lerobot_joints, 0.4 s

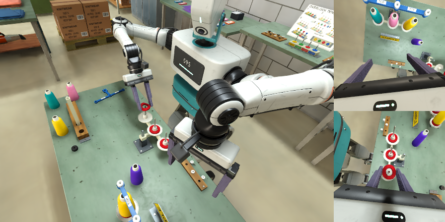R joints 96 52 -91 133 -81 62 -10, 324 -56 894, 0 48 -88, 100 0 1, 49. L joints -14 132 20 95 -49 88 -143, 410 390 1048, 0 0 -100, 34 -94 0, 128. Torso joints 275. Base. Camera 610 525 1499, -42 -58 -70, -84 53 6
{"right_j1.pos": 95.7, "right_j2.pos": 51.7, "right_j3.pos": -91.1, "right_j4.pos": 132.9, "right_j5.pos": -80.7, "right_j6.pos": 62.0, "right_j7.pos": -10.2, "right_grip.pos": 39, "left_j1.pos": -13.6, "left_j2.pos": 132.1, "left_j3.pos": 20.4, "left_j4.pos": 95.3, "left_j5.pos": -49.3, "left_j6.pos": 88.3, "left_j7.pos": -142.6, "left_grip.pos": 100, "t1.pos": 275.0, "forward.pos": 0.0, "left.pos": 0.0, "turn_left.pos": 0.0}

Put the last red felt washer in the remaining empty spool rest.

{"right_j1.pos": 91.3, "right_j2.pos": 51.5, "right_j3.pos": -95.3, "right_j4.pos": 133.0, "right_j5.pos": -87.9, "right_j6.pos": 58.3, "right_j7.pos": -10.5, "right_grip.pos": 38, "left_j1.pos": -13.7, "left_j2.pos": 131.9, "left_j3.pos": 20.2, "left_j4.pos": 95.8, "left_j5.pos": -49.5, "left_j6.pos": 87.8, "left_j7.pos": -142.3, "left_grip.pos": 100, "t1.pos": 278.9, "forward.pos": 0.0, "left.pos": 0.0, "turn_left.pos": 0.0}
